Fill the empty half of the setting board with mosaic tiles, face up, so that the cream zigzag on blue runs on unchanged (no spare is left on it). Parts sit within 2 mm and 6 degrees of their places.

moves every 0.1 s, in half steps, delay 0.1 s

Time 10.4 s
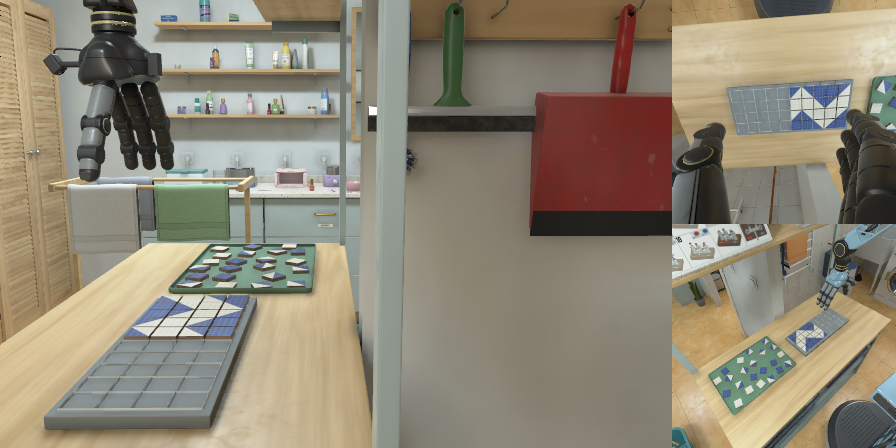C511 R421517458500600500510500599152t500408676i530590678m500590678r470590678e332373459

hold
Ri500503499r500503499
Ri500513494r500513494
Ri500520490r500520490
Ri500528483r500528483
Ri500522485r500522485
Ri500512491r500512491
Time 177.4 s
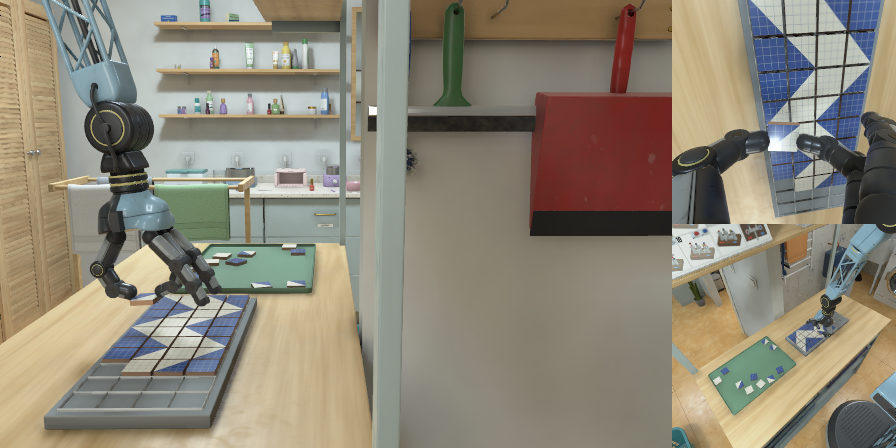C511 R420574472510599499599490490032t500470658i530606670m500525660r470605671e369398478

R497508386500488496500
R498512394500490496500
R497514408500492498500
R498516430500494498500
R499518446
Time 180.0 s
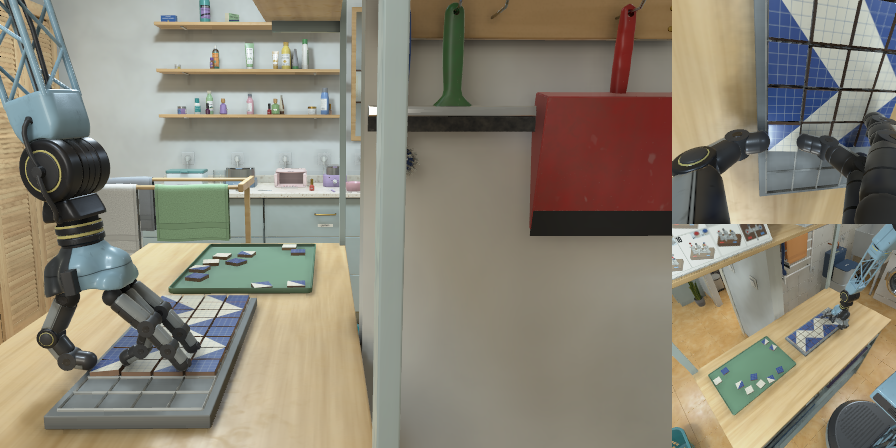C511 R420587436514599500599486502032t500471658i530609669m500526660r470609669e370410443

Rt500501500m500499500
R500500500500500502500t500499500m500501500
hold
R500500500500500502500t500498500m500501500
R500498500t500497500i500504498m500504500r500504498
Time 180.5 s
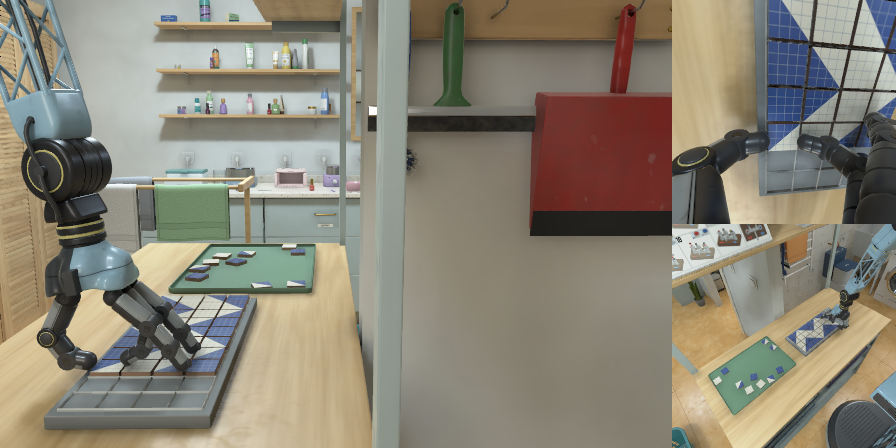C511 R420587436513599500599487502033t500470658i530609669m500527661r470610668e370410444

R500494500t500498500i500510493r500509494
R500490502i500511492r500511492
R498486500i500510492r500509493
R500478500i500507494r500506494
R500470502500498502500m500500499
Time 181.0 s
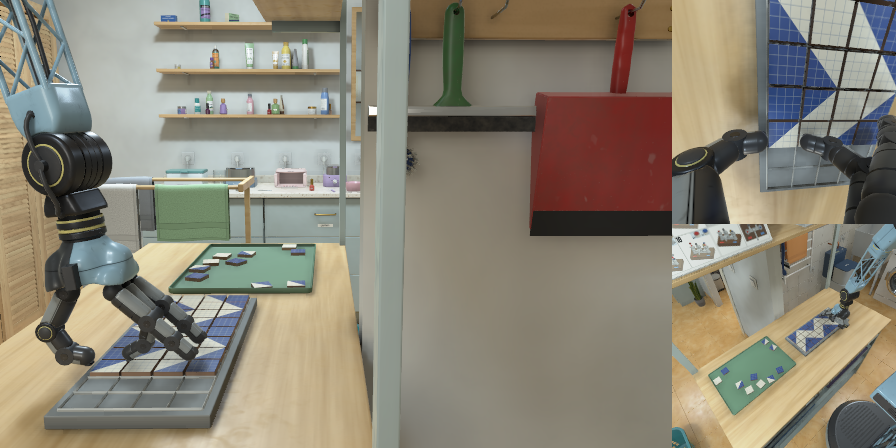C511 R420584436512599500599488502038t500468658i530621660m500530661r470622660e369408444

R501466518500494502500r500504496
R498468538500490502500i500501499r500505496
R500472562500484500500i500501499
R501478582500480500500r500505496
R500484596500476502500r500502498
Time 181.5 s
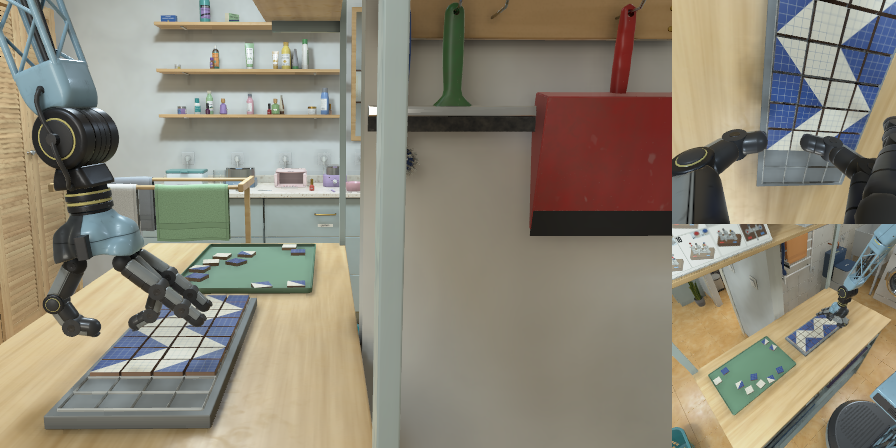C511 R420576446512599501599488511039t500468658i530624657m500530660r470624658e366402449

R500486604500472504500
R498490608500470504500
R498492608500470502500
R498496608500468502500
R500496608500468502500
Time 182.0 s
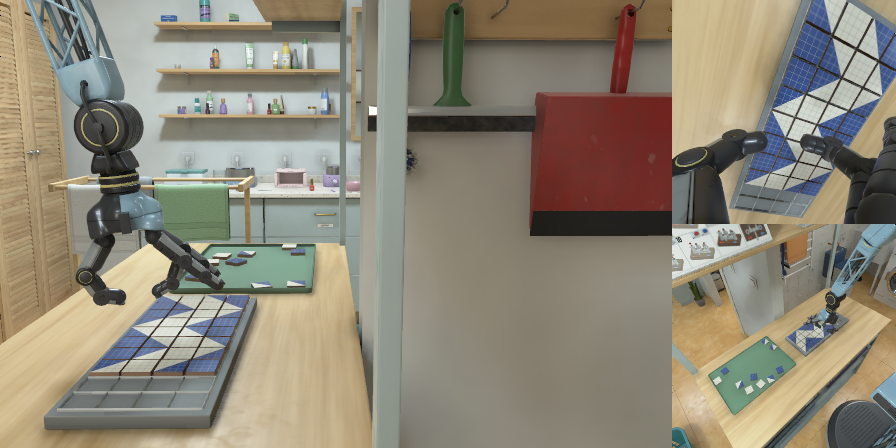C511 R419573473509600504593490536039t500468658i530625657m500530660r470623659e367398465

R500498608498468502500
R500498608498468502500
R498500608500466502500
R498502606500466502500
R498504606500466502500
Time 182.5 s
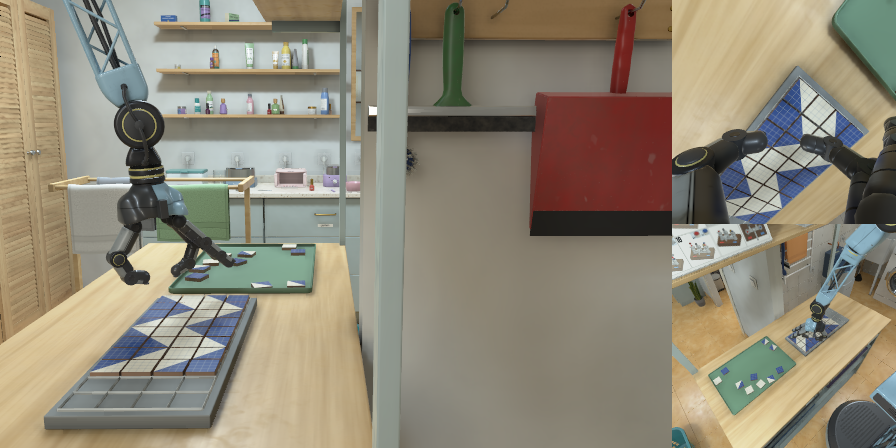C511 R419573502506600505578492562039t500468658i530625657m500530660r470623659e369399481

R498504610498468502500
R498504608498468500500
R498506608500468500500e506516566
R498508606500470502500
R500510606498470502500
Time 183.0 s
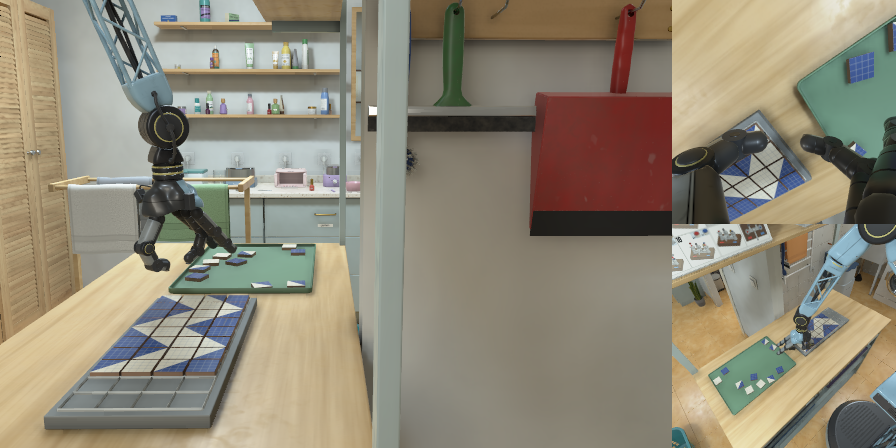C511 R419575533503600505554495584039t500468658i530625657m500530660r470623659e372403501

R498512606498470500500
R498514606500472500500
R498516596500478500500
R499518582500480500500
R500516566500486500500
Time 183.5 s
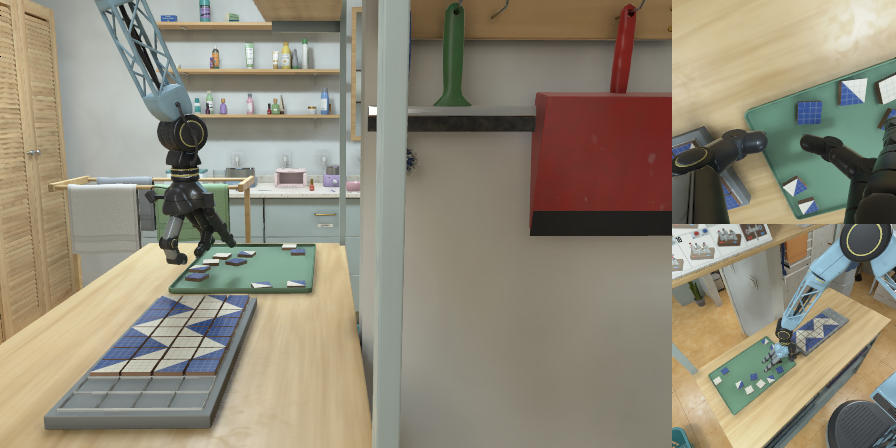C511 R418579559501600504533496594039t500468658i530625657m500530660r470623659e374410516

R499516550500490500500
R500518532
R499520518
R500518508
R500514502
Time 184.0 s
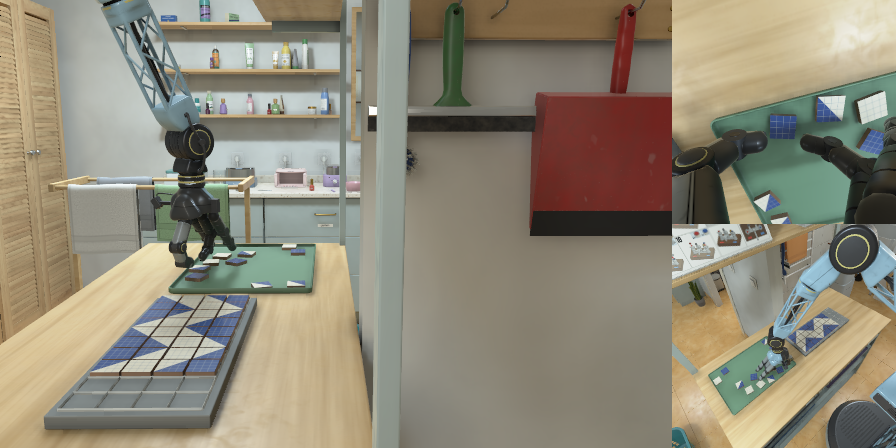C511 R418584567500600503529497596039t500468658i530625657m500530660r470623659e375416522

R500510498
R500506498
R500504498
hold
hold
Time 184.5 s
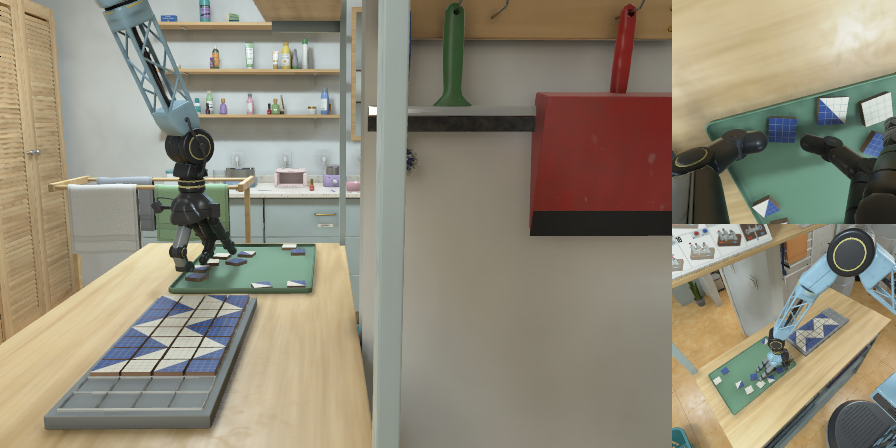C511 R418586567501600504529496596039t500468658i530625657m500530660r470623659e376417522

R500500500
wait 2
R500512498
R502524498500502498500
R502526498
R500518500
R498510500
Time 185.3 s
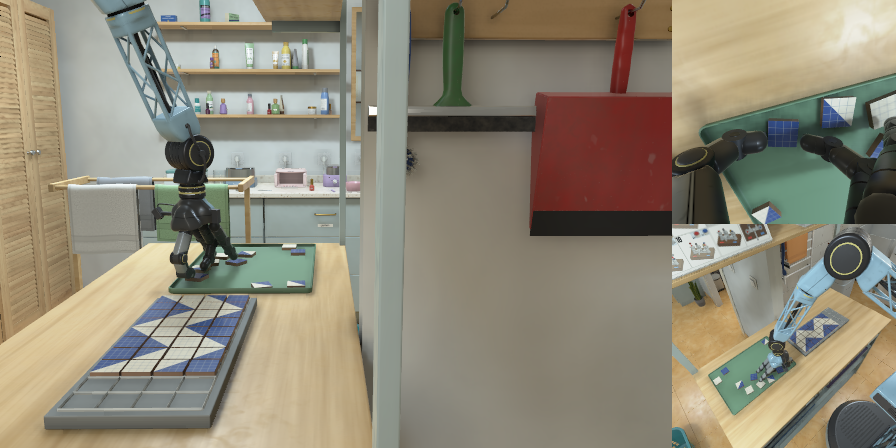C511 R419590567501600503530496595039t500468658i530625657m500530660r470623659e377420524

hold
hold
R500500500
hold
hold
Rt500502500m500499500r500502498
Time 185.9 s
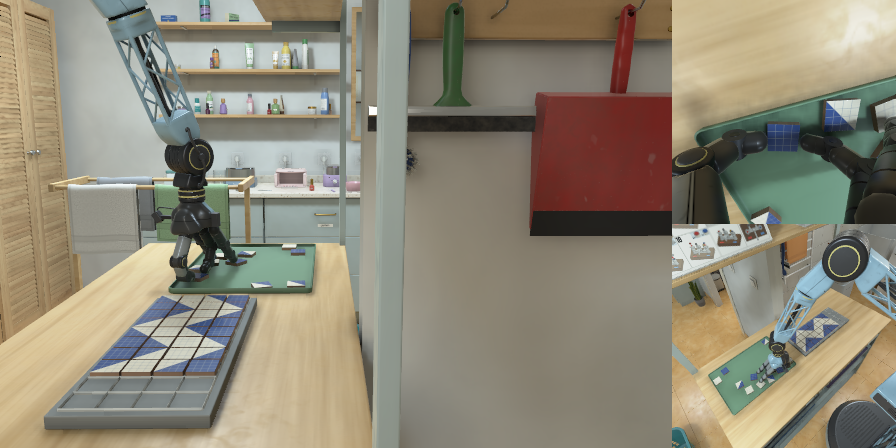C511 R419591567501600503530496595039t500468658i530625657m500530660r470623659e378421524

Rt500505500m500495500
hold
Rt500504500m500495500
Rt500499500m500499500
Rt500500499i500496504m500497498r500499500
Ri500493506r500497503
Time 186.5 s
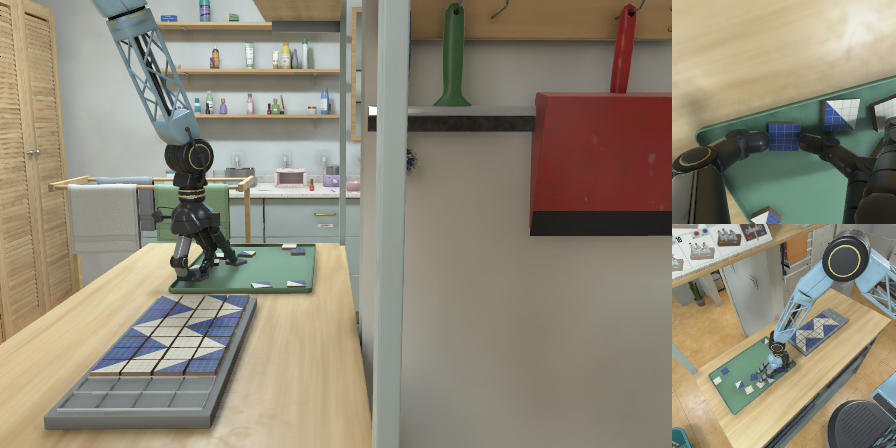C511 R419591567502600504530496595032t500471658i530625657m500527660r470622660e378420524

R500498500t500502499i500493506m500496499r500496504
R500494500i500492506r500497502
R500490498i500492506r500497502
R498486498t500503499i500492506r500498501
R498480500i500492505r500501499
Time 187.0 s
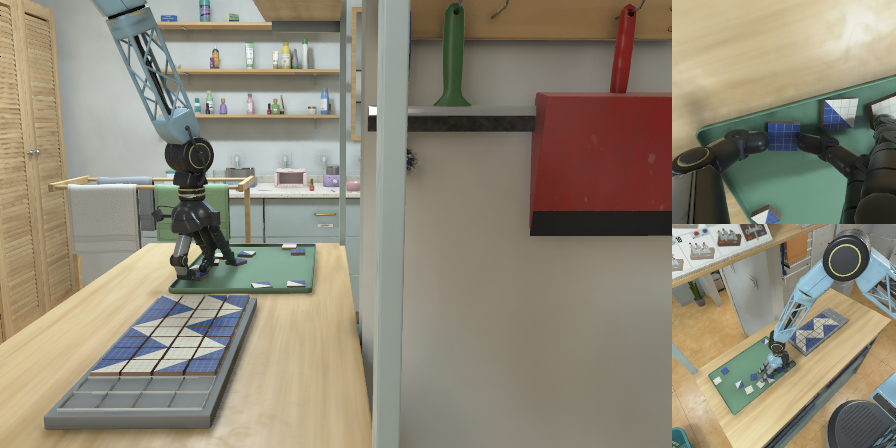C511 R419590567502600504530496595032t500471658i530615664m500526660r470613667e377420524

R500472498i500494504
R505468484500504502500
R508466465502508502500i500497502
R515468443502514500500
R520472425502518500500
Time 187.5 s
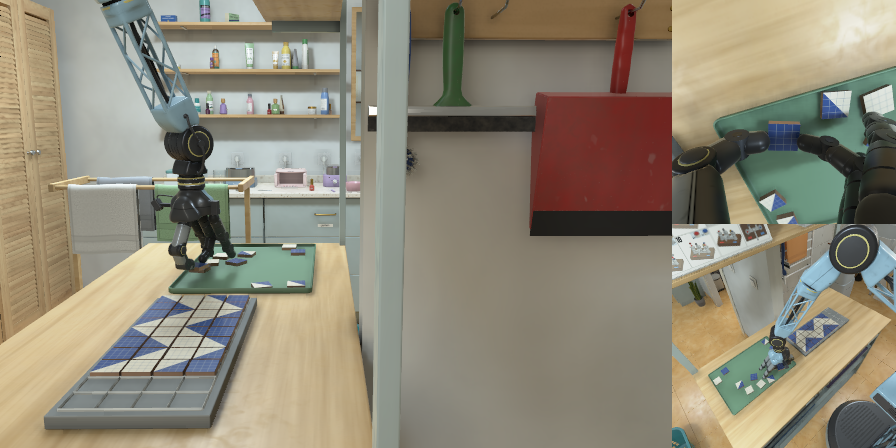C511 R420582562501600504533496594032t500471658i530607670m500526660r470610669e375413517

R521478407502522500500
R524482396502524500500
R526484392500526500500
R526486392500528500500
R526488392502528498500
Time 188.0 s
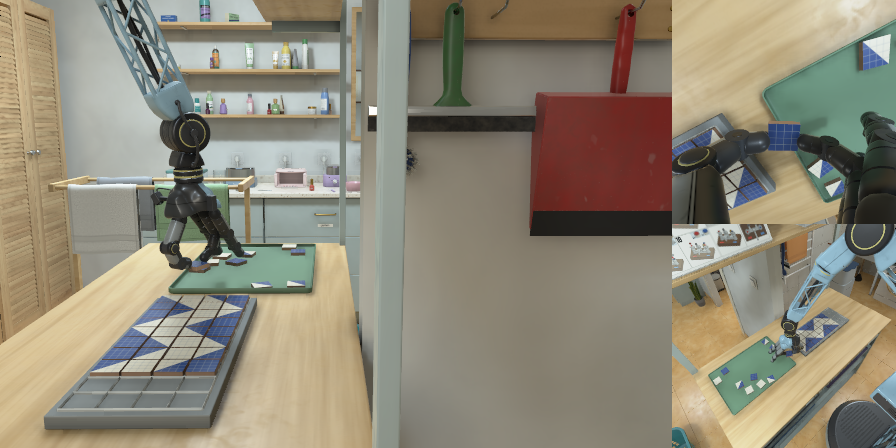C511 R425577540503600505550494586032t500471658i530606671m500526660r470610669e375408504

R526490390502530498500
R526492390502530500500
R526494392502530500500
R526496392500530498500
R526496390500530498500
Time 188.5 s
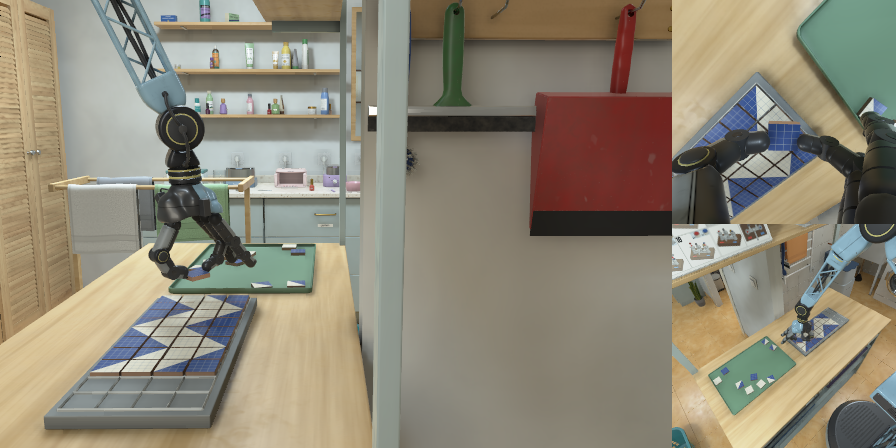C511 R432575511505600506572492569032t500471658i530606671m500526660r470610669e375405486

R526496392502530498500
R526498390502530498500
R526500392500530496500
R526500394500530496500
R526500394500530498500
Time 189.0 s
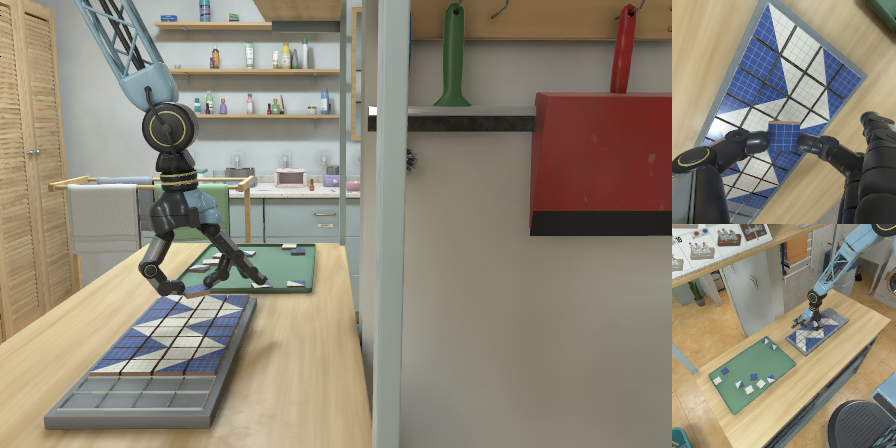C511 R440574480509599504589490545032t500471658i530606671m500526660r470610669e374406468

R526502390500530498500
R526504390500528496500
R526506392500528496500
R526506392500526498500
R526510396500524498500
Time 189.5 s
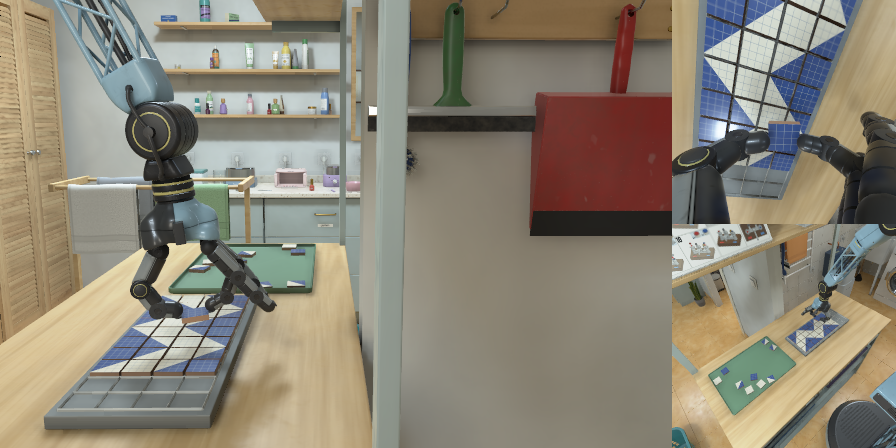C511 R447575451512599502597488519032t500471658i530606671m500526660r470610669e375410454

R523514405500522498500
R519514417500518496500
R514514435500514498500
R511514449500508498500
R508516465
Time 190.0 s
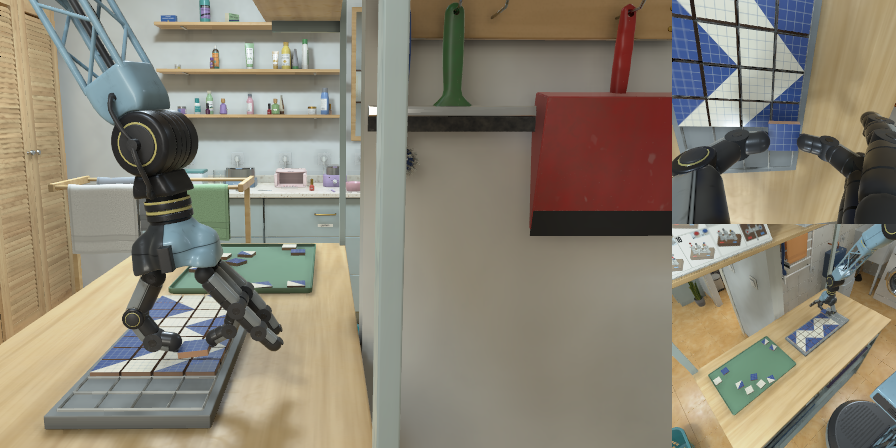C511 R452579430513599501599487503032t500471658i530606671m500526660r470610669e376417444

R505518478
R504516492
R500514498
R498510500
R500508500
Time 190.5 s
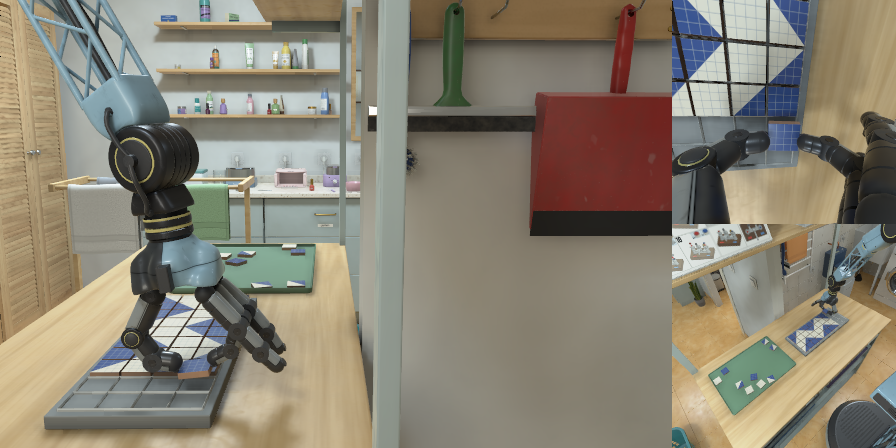C511 R453583426514599500599486503032t500471658i530606671m500526660r470610669e377420441

hold
R500502500500502500500
hold
hold
hold
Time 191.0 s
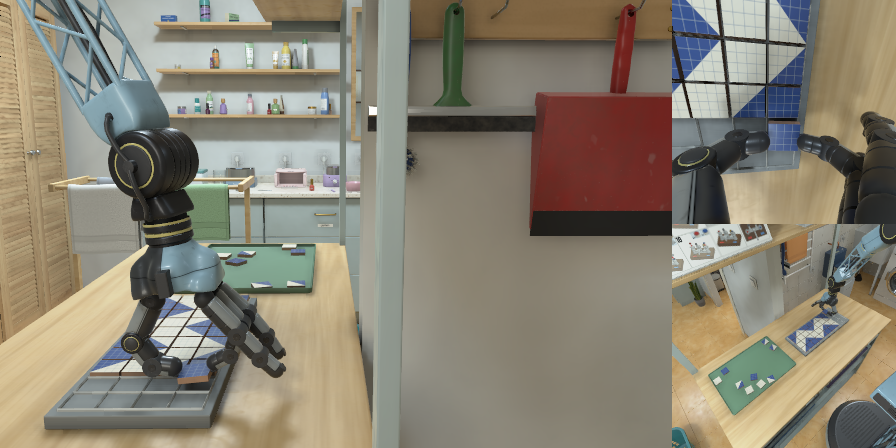C511 R453584425514599500599486502032t500471658i530606671m500526660r470610669e377421442

R500506500
R498510498
R498512498500502500500t500502500i500501499
R500508498i500502499r500505496
R500504500r500506496
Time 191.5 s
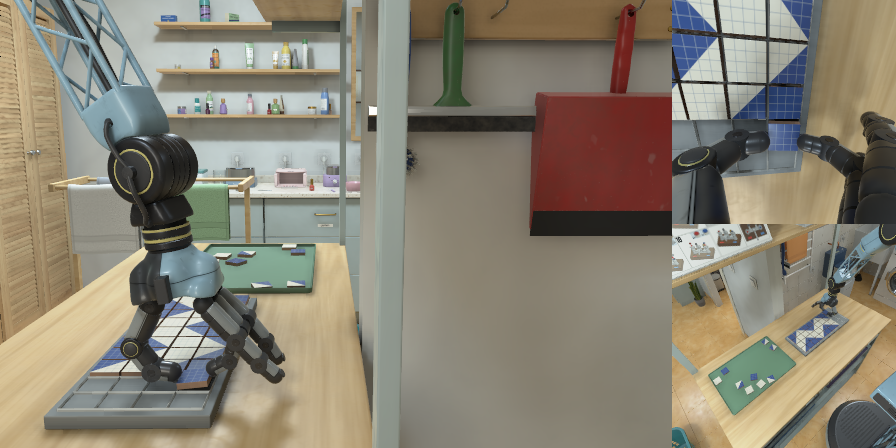C511 R452586425514599500599486501032t500471658i530606671m500526660r470610669e378422441

R500502500i500502498
Ri500501499
Ri500502499r500504497
Rt500502499i500502499
hold
Rm500498499
R500500502500500502500t500501500m500499500r500499500
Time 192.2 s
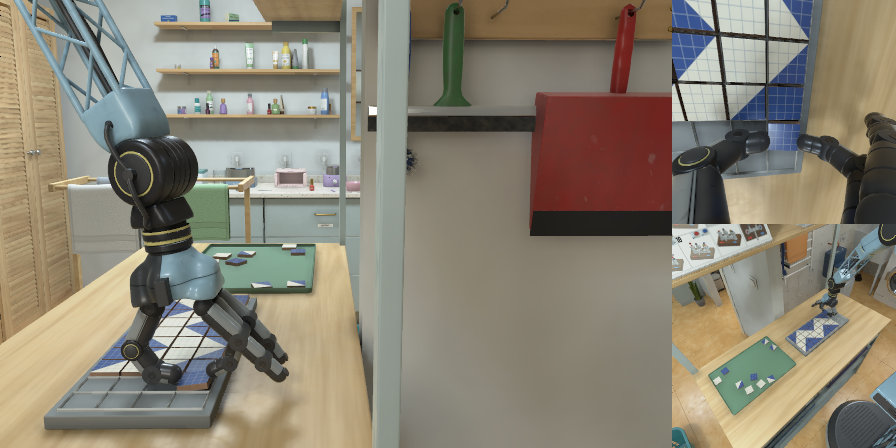C511 R453586425514599500599486501032t500471658i530609669m500526660r470615665e378423441

Rt500499500m500501500
R500500500500500502500
R500500500500500502500t500498500m500502500r500503498
R500498500t500497500i500506496m500503500r500506495
R500494500i500510493m500503500r500512491
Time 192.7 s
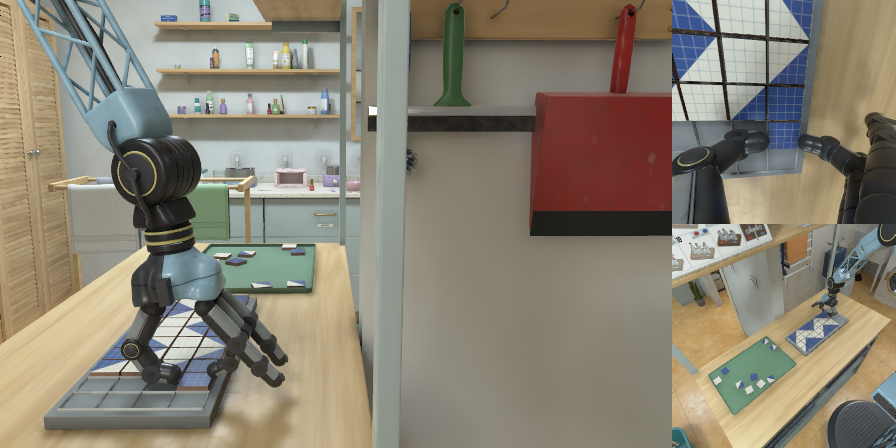C511 R453586425512599500599488501035t500469658i530610668m500528660r470611668e379423442

R500488500i500512491
R500484500i500509493r500508494
R500478500i500506495r500505496
R500472504r500505495
R501466518500498500500
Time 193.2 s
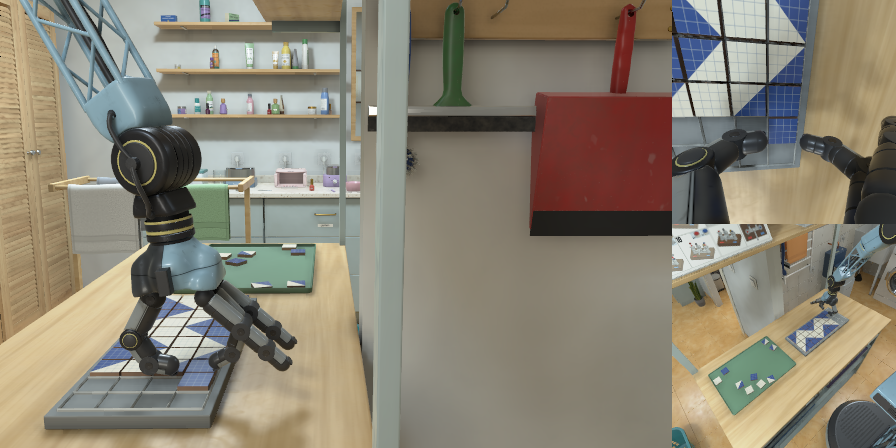C511 R453581425513599500599487501038t500468658i530624658m500530660r470621660e377420442

R500466540500496502500i500501499r500504496
R502470566500494502500
R505476584500494502500r500505496
R506484600500494504500r500505496
R506486606498492504500
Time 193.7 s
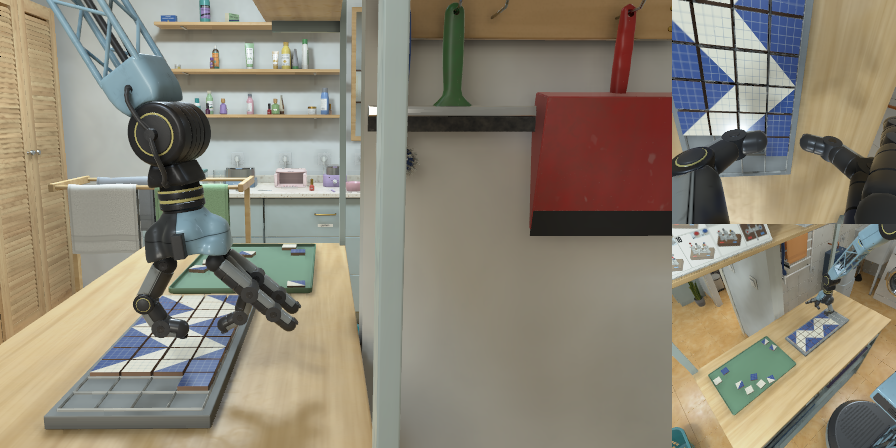C511 R453575443511599501599489505039t500467658i530624657m500530660r470623658e377413454

R506490612498492504500
R504494612500492502500
R506496610500490502500
R506496610500490504500
R506498612500490504500t500501500
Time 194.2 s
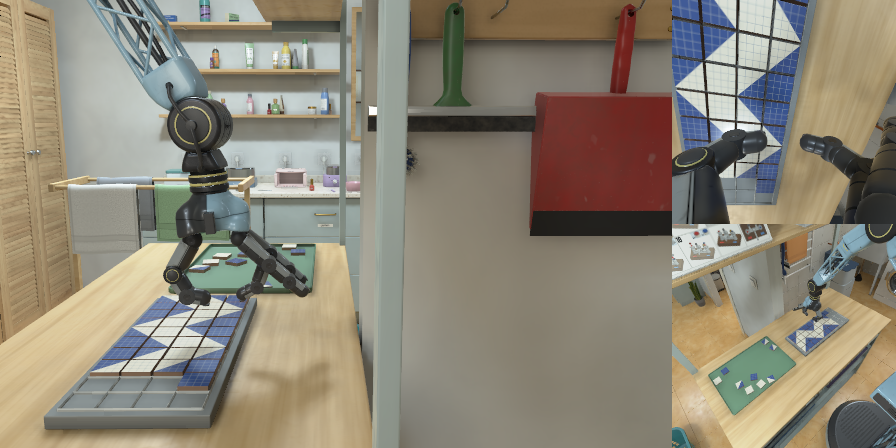C511 R455573469509600501599491513039t500467658i530624657m500530660r470624658e379411469

R504500612500492504500
R504502612500490502500
R506502612500490502500
R506504612500490504500
R506506612500492504500
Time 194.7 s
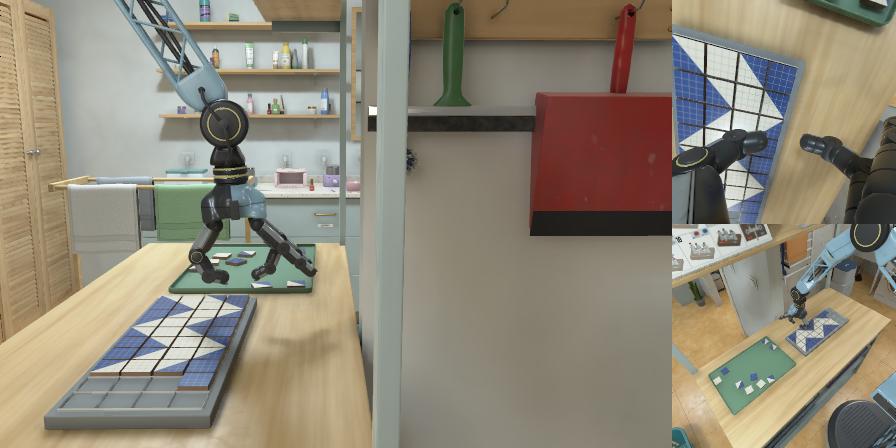C511 R457573502505600501597495522038t500468658i530624657m500530660r470624658e381414490

R504508612498492502500
R504508612498492502500
R504512612500490502500
R506516608500492502500
R505516596500494502500
